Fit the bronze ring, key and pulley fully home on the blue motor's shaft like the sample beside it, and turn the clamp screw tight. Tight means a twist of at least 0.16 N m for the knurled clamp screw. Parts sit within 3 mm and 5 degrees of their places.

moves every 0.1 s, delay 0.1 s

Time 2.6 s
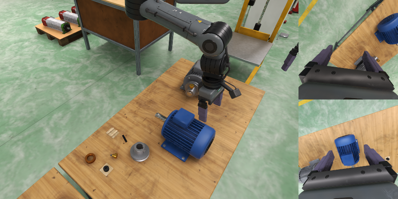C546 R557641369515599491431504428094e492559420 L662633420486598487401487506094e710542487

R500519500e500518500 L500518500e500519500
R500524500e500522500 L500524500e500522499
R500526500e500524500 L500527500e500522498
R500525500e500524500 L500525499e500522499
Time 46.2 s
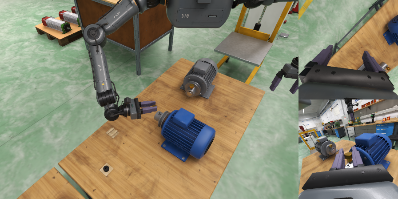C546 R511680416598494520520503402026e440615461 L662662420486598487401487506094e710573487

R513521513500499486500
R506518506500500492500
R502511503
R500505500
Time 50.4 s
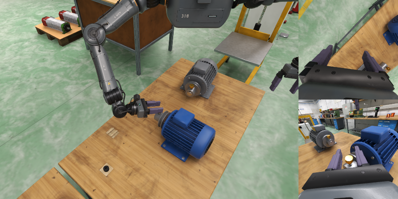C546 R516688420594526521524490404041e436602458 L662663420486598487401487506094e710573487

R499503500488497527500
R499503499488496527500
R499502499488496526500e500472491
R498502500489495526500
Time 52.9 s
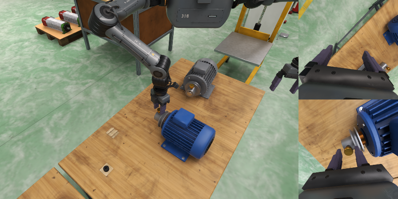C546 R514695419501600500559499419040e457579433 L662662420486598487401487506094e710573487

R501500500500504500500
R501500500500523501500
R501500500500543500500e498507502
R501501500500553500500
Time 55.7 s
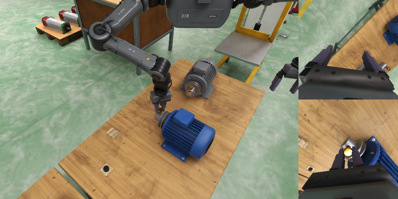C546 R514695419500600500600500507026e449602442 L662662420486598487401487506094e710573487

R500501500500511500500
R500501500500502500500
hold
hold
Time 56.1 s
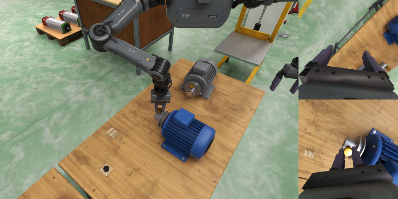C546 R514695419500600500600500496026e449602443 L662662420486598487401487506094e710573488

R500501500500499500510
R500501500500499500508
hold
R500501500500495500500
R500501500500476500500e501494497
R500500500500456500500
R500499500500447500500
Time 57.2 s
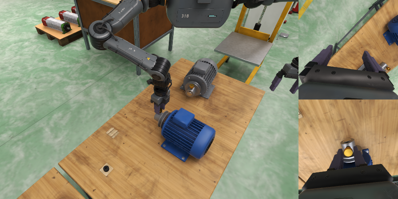C546 R514695419500600500551500586034e450597440 L662662420486598487401487506094e710573487

R500500500500446500500e502489495
R501500500500446500500
R500500500500445500500
R500500500500445500500
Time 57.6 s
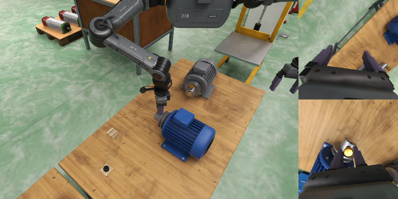C546 R514695419500600500471500596034e451593438 L662662420486598487401487506094e710573487

R499500500500446500500
R500500500500446500500e502490496
R500500500500446499500
R500499500500445500500
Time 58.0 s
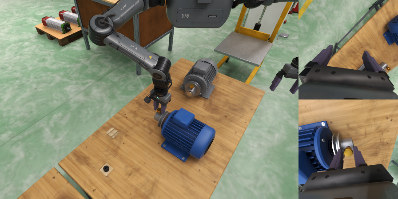C546 R514695419500600500410500544034e452590437 L662662420486598487401487506094e710573487

R500500500500445500500e504489495
R501500500500446500500
R500500500500446500500
R500500501500446500500e506489495
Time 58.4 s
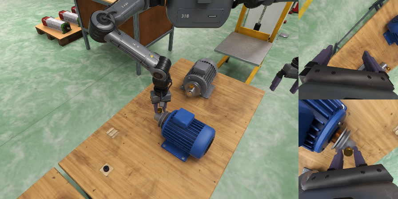C546 R514695419500600500407500464034e454586435 L662662420486598487401487506094e710573488

R500500500500446500500
R500500499500445499500
R500500500500445499500e500497500
R500500500500446500500
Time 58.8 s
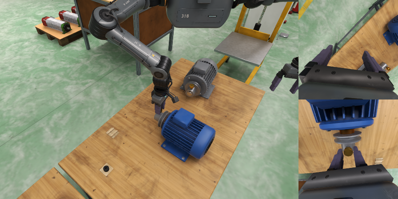C546 R514695419501600500464500407034e456582433 L662662420486598487401487506094e710573488

R500500500500446500500e503496498
R500499499500446500500e499501501 Le500496500
R499500500500449500500
R500501501500468500500
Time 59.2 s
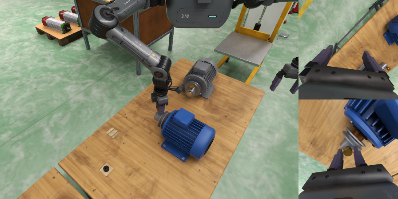C546 R514695419500600500543500410034e456581433 L662662420486598487401487506094e710572487

R500500500500489500500
hold
hold
R500500500500500500466
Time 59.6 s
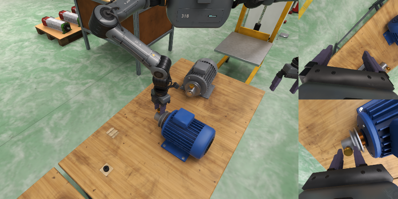C546 R514695419500600500559500420034e457581433 L662662420486598487401487506094e710572487

hold
hold
R500500500500505500500
R500500500500524500500
R500500500500543500500
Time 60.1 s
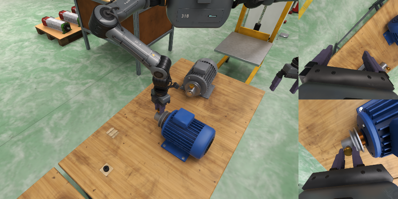C546 R514695419500600500553500415026e456582433 L662662420486598487401487506094e710572487

R500500500500552500500
R500500500500554500500
R500500499500555500500
R500500499500555500500e497507503
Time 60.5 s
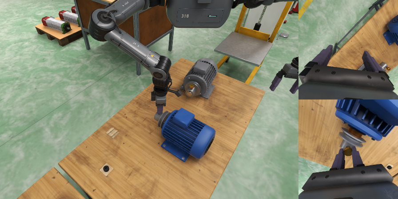C546 R514695419500600500468500405026e453587436 L662662420486598487401487506094e710572487

R500500500500555500500
R500500500500554500500
R500500500500554500500
R500500500500554501500
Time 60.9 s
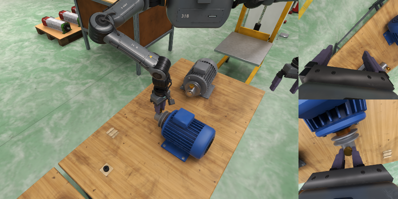C546 R514695419501600500413501450026e451591437 L662662420486598487401487506094e710573487

R500500499500555501500
R500500499500555500500e498506503
R500500500500555500500
R500500500500554500500
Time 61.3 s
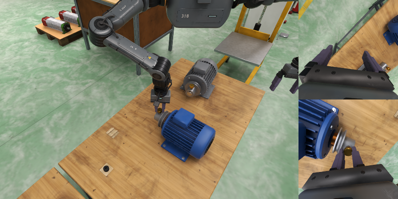C546 R514695419501600500405501530026e451594439 L662662420486598487401487506094e710572487

R500500500500554500500
R500500500500554500500
R500500500500554500500e499506503
R500500500500555500500
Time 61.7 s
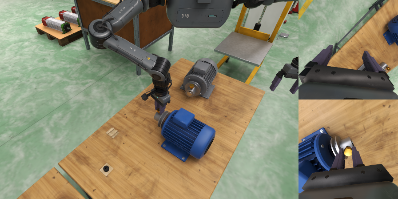C546 R514695419500600500457500590026e450598441 L662662420486598487401487506094e710572487

R500500500500555500500
R500500500500555500500e499502501
R500500500500554500500e500496498
R500500500500554500500
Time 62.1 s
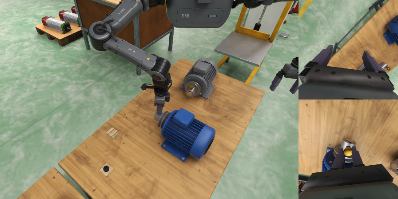C546 R514695419500600500538500593026e450599441 L662663420486598487401487506094e710573487

R500500500500554500500e499503502
R500500500500554500500e500497499
R500500500500555500500
R500500500500551500500e499503502
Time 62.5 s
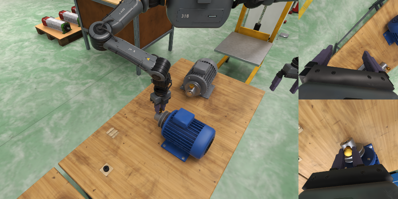C546 R514695419500600500593500536026e450600441 L662662420486598487401487506094e710573487

R500500500500532500500
hold
hold
hold
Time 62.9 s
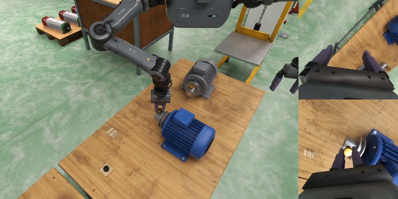C546 R514696419500600500600500498026e450600442 L662663420486598487401487506094e710573487

R500500500500500500510
R500500500500500500509
hold
R500500500500496500500
R500500500500477500500
R500500500500456500500
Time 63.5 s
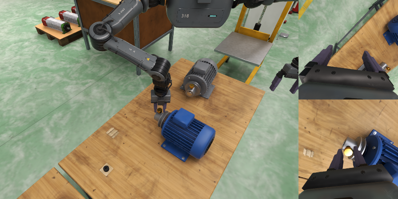C546 R514696419500600500599500512035e450600442 L662662420486598487401487506094e710573487

R500500500500447500500e501492496
R500500500500446500500
R500500500500446500500e502490495
R500500500500446500500
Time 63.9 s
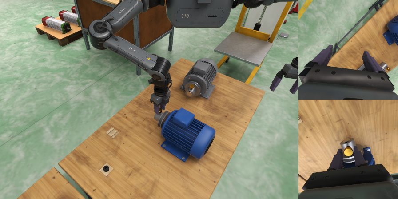C546 R514696419500600500560500580035e450597440 L662662420486598487401487506094e710573487

R500500499500445500500
R500500500500445500500
R501500500500446500500e503490495
R500500501500446500500
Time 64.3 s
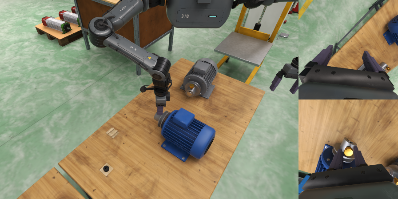C546 R514696419500600500481500598035e451593438 L662663420486598487401487506094e710573487

R500499500500446500500
R500500500500445500500e504489495
R500500500500446500500
R500500500500446500500
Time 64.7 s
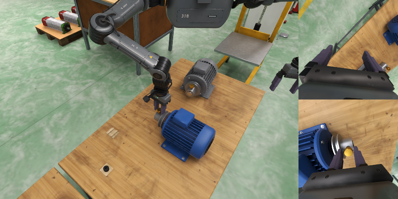C546 R514696419500600500415500553035e453589436 L662662420486598487401487506094e710573487

R500500500500445500500
R500500500500445500500e505489495
R500500500500446500500
R500500500500446500500
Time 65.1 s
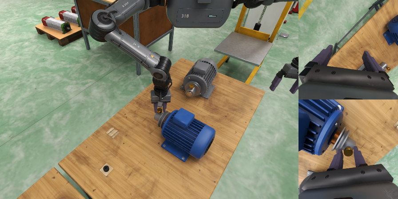C546 R514696419500600500404500473035e455584434 L662662420486598487401487506094e710573487

R500500500500446500500e505487495
R500499500500446500500e502494498
R500499499500445500500
R499501501500445500500e500499500
